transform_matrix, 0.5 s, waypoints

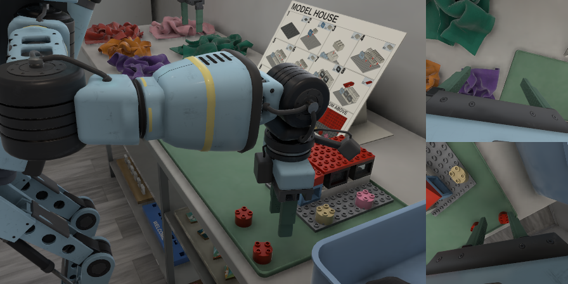R 332 -641 75, 0 0 -100, -35 -94 0, 46. L 563 241 162, 0 0 -100, 0 -100 0, 110. Base. Camera 21 -1035 490, 38 78 -50, 90 -44 0
right matrix: 0.938 -0.347 -0.001 0.332 -0.347 -0.938 -0.004 -0.641 0.000 0.004 -1.000 0.075; gripper: 0.046
left matrix: 1.000 0.002 0.000 0.563 0.002 -1.000 -0.002 0.241 0.000 0.002 -1.000 0.162; gripper: 0.110
base: 0.000 0.000 0.000

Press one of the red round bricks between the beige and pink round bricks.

right matrix: 0.897 -0.442 -0.004 0.300 -0.442 -0.897 0.003 -0.647 -0.005 -0.001 -1.000 0.060
left matrix: 1.000 0.002 0.001 0.564 0.002 -1.000 -0.001 0.241 0.001 0.001 -1.000 0.162
